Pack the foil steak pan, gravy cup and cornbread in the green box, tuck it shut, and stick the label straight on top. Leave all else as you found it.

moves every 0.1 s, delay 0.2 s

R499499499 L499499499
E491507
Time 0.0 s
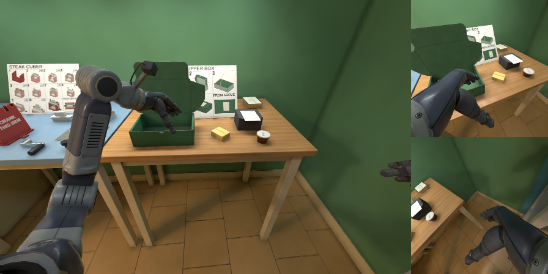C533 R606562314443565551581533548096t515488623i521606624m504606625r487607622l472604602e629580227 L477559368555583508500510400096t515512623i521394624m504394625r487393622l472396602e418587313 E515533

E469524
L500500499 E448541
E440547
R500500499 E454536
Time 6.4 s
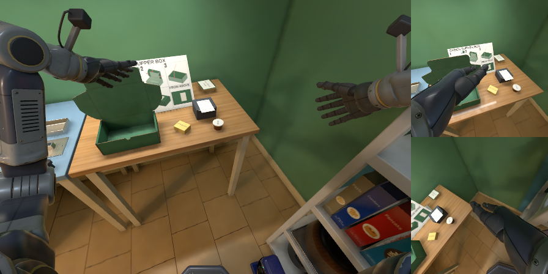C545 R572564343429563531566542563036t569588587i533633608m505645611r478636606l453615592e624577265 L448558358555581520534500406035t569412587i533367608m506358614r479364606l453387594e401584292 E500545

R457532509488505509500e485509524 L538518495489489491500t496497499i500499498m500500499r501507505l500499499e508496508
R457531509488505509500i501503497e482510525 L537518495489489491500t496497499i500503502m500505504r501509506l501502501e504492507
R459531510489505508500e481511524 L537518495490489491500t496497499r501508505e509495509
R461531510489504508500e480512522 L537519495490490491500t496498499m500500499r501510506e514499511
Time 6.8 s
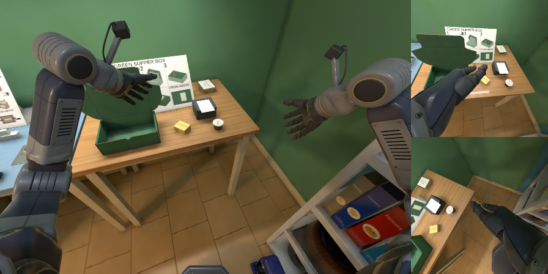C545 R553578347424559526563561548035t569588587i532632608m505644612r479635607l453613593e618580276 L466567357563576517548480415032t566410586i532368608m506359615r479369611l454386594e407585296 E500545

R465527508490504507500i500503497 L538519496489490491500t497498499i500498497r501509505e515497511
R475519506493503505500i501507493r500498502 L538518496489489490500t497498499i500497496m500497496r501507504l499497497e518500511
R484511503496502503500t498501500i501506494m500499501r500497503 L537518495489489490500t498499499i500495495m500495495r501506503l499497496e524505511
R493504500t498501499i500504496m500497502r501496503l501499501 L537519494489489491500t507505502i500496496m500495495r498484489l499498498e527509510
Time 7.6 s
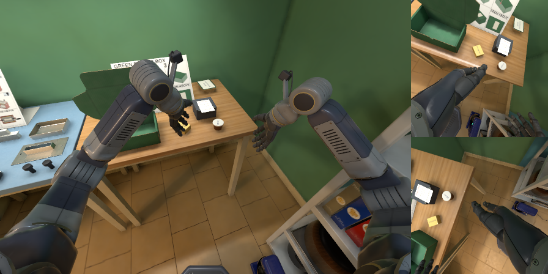C545 R534593352418553521557576531034t567589586i533635605m505640614r479630611l454612595e607586287 L500584354577562518560441447030t567411586i532370611m506362618r479368609l454389596e423586305 E500545

L533517495491490492500m500495495
Rt501499500 L525513496494492494500e517506501
L515507497496496496500
L506503498498498498500m500496496
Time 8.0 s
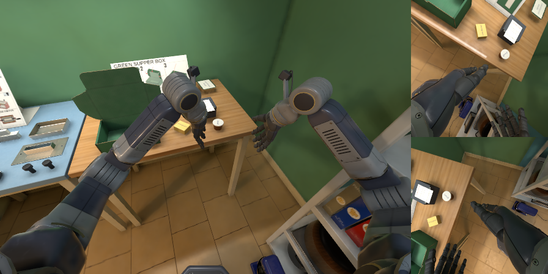C545 R534593352418553521557576531034t569588587i532631610m505643612r478634608l453614593e607586287 L516591352581555521558426466032t568412586i532370610m506361617r479365607l454389596e435591306 E500545

hold
hold
hold
hold
L499498499
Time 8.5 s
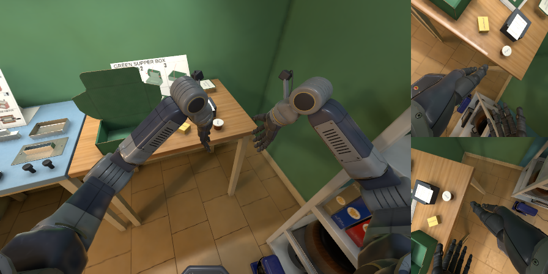C545 R534592352418553521557576531034t569588587i532631610m505643612r478635608l453614593e607586287 L519593352582553522558424470032t568412586i532370610m506360616r479365607l454389596e438592306 E500545

R499499498 L498498498
hold
R499499498
hold
hold
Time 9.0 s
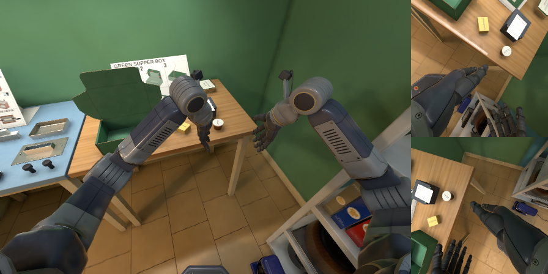C545 R534592352418553521557576531034t569588587i532631610m505643612r478635608l453614593e607586287 L518592352582553522558424469032t568412586i532370610m506360616r479365607l454389596e438592306 E500545

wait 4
B502501501
B509502504
B518504508
B527507512
B535510516
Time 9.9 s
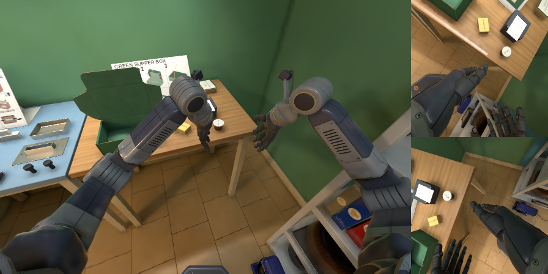C545 R534592352418553522557576531034t569588587i532631610m505643612r478635608l453614593e607586288 L518592352582553522558424469032t568412586i532370610m506360616r479365607l454389596e437592308 E500545

B541512519
B546513521
B549514522
B551514523
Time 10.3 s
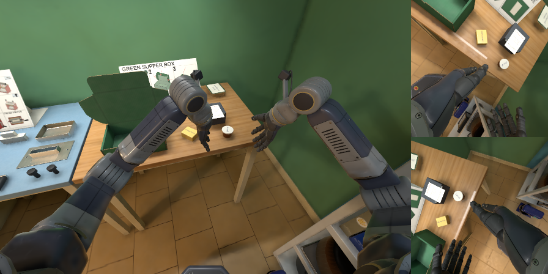C545 R534593352418553521557576531034t569588587i532631610m505643612r478635608l453614593e607586287 L518593352582553522558424470032t568412586i532370610m506360616r479365607l454389596e437592307 E500545

B551514524
B550514523
B547513521
B541511519
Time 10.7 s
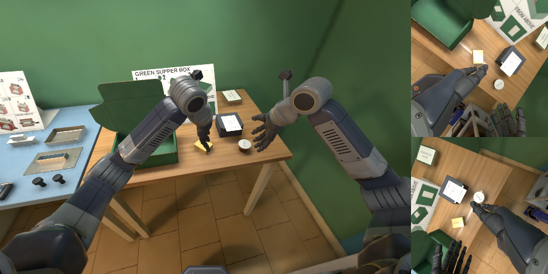C545 R534592352418553521557576531034t569588587i532631610m505643612r478635608l453614593e607586287 L518592352582553522558424469032t568412586i532370610m506360616r479365607l454389596e438592306 E500545

B535509516
B527507512
B518505508
B509502504
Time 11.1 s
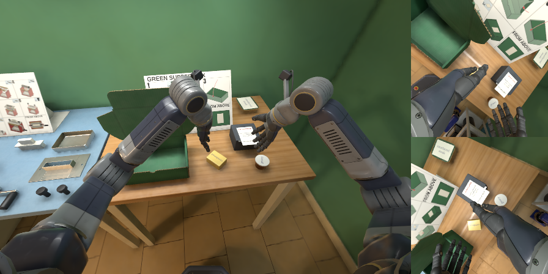C545 R534593351418553521557576531034t569588587i532631610m505643612r478635608l453614593e608586286 L518592351582553522557424469032t568412586i532370610m506360616r479365607l454389596e438592305 E500545

B505498502
B508492501
B515484502
B523475503
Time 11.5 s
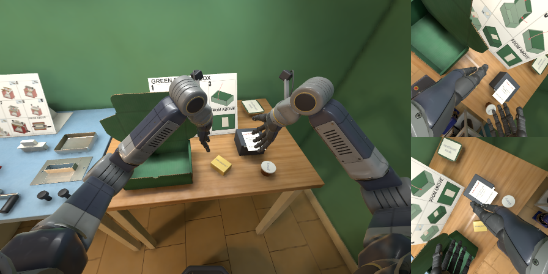C545 R534592351418553521557576531034t569588587i532631610m505643612r478635608l453614593e608586286 L518592351582553522557424469032t568412586i532370610m506360616r479365607l454389596e438592306 E500545

B530468504
B536463504
B540459504
B542455505
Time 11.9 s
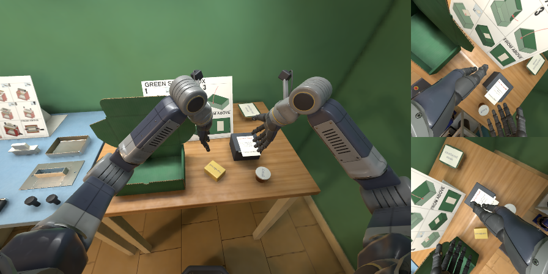C545 R534592353418553521558576531034t569588587i532631610m505643612r478635608l453614593e608586288 L518592353582553522557424469032t568412586i532370610m506360616r479365607l454389596e439592307 E500545

B544454506
B544454505
B543455505
B540457505
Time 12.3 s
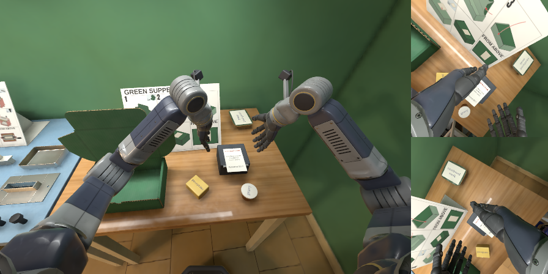C545 R534592352418553521557576531034t569588587i532631610m505643612r478635608l453614593e607586287 L518592352582553522558424469032t568412586i532370610m506360616r479365607l454389596e438592307 E500545

B536462504
R498498497500500500500 B531467504
B525474503
B518481502
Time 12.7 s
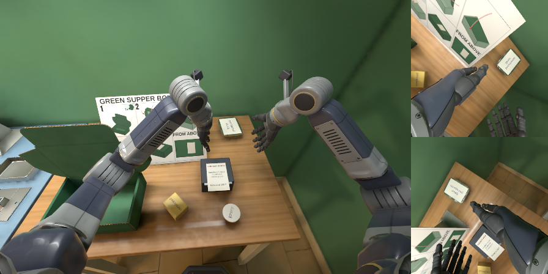C545 R534593351418553521557576531034t569588587i532631610m505643612r478635608l453614593e606586286 L518593351582553522558424469032t568412586i532370610m506360616r479365607l454389596e437592306 E500545

B510490501
hold
hold
hold
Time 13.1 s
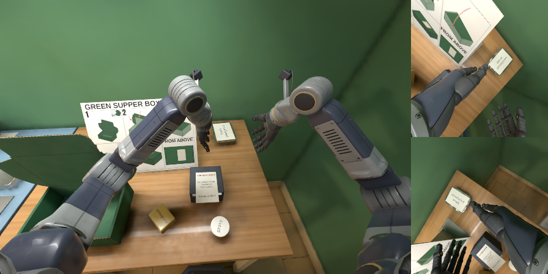C545 R533593351418553521557576531034t569588587i532631610m505643612r478635608l453614593e606586286 L518592351582553522558424470032t568412586i532370610m506360616r479365607l454389596e436592305 E500545

R500500500
hold
hold
hold
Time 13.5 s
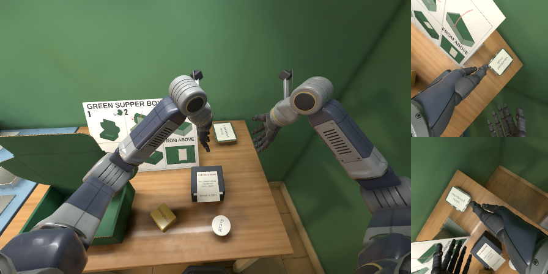C545 R534592352418553521557576531034t569588587i532631610m505643612r478635608l453614593e608586287 L518592352582553522557424469032t568412586i532370610m506360616r479365607l454389596e438592307 E500545

hold
hold
hold
hold
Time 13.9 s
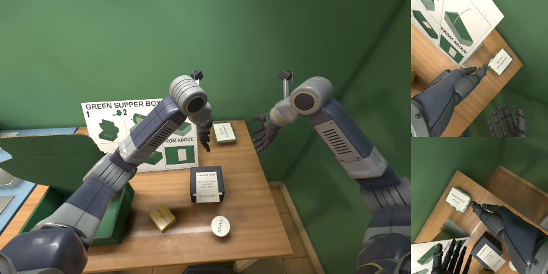C545 R534592352418553521557576531034t569588587i532631610m505643612r478635608l453614593e607586287 L518592352582553522558424469032t568412586i532370610m506360616r479365607l454389596e438592306 E500545

hold
hold
hold
hold
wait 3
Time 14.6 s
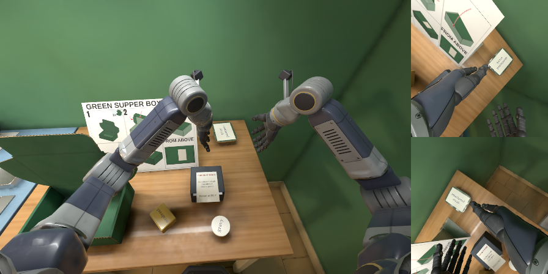C545 R534592352418553521557576531034t569588587i532631610m505643612r478635608l453614593e607586287 L518592352582553522558424469032t568412586i532370610m506360616r479365607l454389596e438592306 E500545

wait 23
R498499511500499500500 L501499510500499500500
R496498524500498500500 L502498523500498500500
R494498536500497500500 L503498535500497500500
R494497544500496500500e482485524 L504497542500496500500
R493497547500496500500e480480525 L504497546500496500500
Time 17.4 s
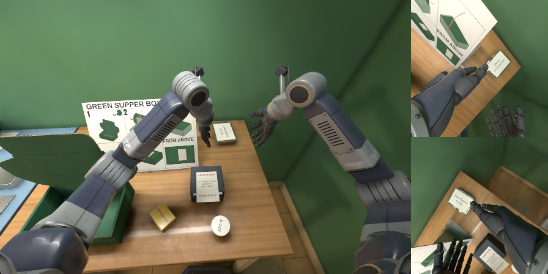C545 R533592359417553519556576532034t569588587i532631610m505643612r478635608l453614593e605585290 L519592359581553524558424471032t568412586i532370610m506360616r479365607l454389596e439590308 E500545

R493496548501496500500 L504496547501495500500
R493497548501496499500 L504497546501495500500
R493500547501497499500 L504500545501495499500e522475508
R494509541501497500500 L503509539501496499500
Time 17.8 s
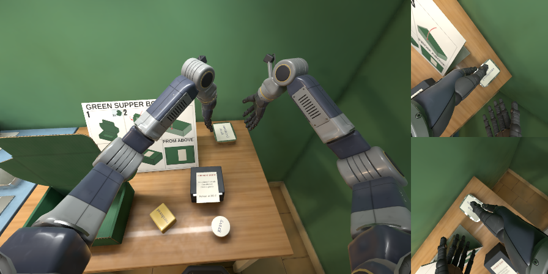C545 R530591380416553513554576536034t569588587i532631610m505643612r478635608l453614593e596577300 L521591380580553529560424475032t568412586i532370610m506360616r479365607l454389596e446582311 E500545

R495520533501498500500 L502519531500497500500
R497528519 L502528518
R499533507 L501533507501498500500
R500534501e498513498 L500535500
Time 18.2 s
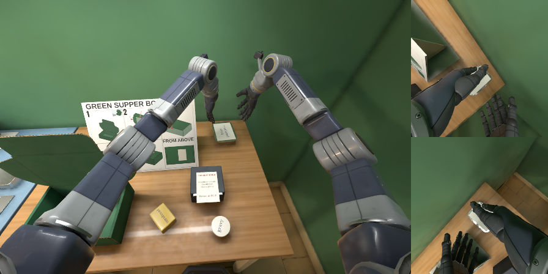C545 R528597397416553509552576539034t569588587i532631610m505643612r478635608l453614593e583571309 L523597396578553532561424478032t568412586i532370610m506360616r479365607l454389596e455574313 E500545

R499533499500500500500 L500532498
R499527499 L499526499
R499519499 L499520499
R500509498 L499510498
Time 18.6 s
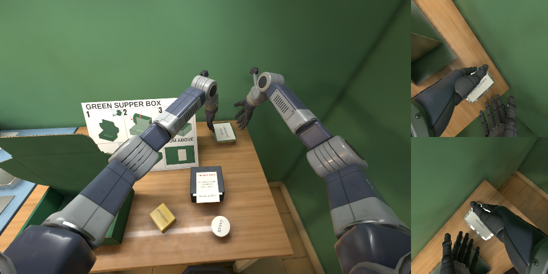C545 R528612398416553509552576539034t569588587i532631610m505643612r478635608l453614593e581577308 L523612398578553533561424478032t568412586i532370610m506360616r479365607l454389596e456581312 E500545

R500502498
hold
hold
hold
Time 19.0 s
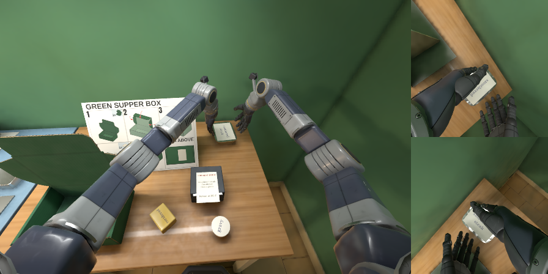C545 R528616398416553509552576539034t569588587i532631610m505643612r478635608l453614593e581580308 L523616398578553533561424478032t568412586i532370610m506360616r479365607l454389596e456583311 E500545

hold
L499499499
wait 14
R499507498 L499507498
R499515498 L499515498
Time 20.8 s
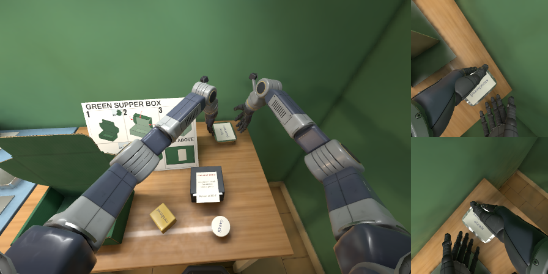C545 R528616398416553509552576538034t569588587i532631610m505643612r478635608l453614593e581580308 L523616398578553533561424478032t568412586i532370610m506360616r479365607l454389596e456583311 E500545

R499518499 L500518499
R499516499 L500516499
R498514498 L500514498
R498512498 L500512498
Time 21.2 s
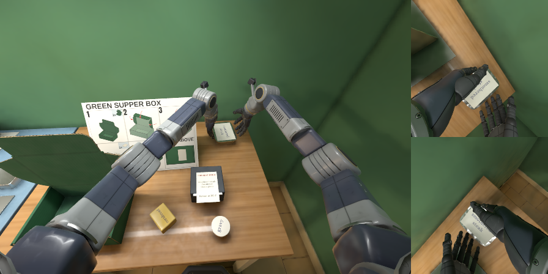C545 R528622398416553509552576539034t569588587i532631610m505643612r478635608l453614593e580583307 L523622398578553533561424478032t568412586i532370610m506360616r479365607l454389596e457585310 E500545

R499507498 L500507498
hold
hold
hold
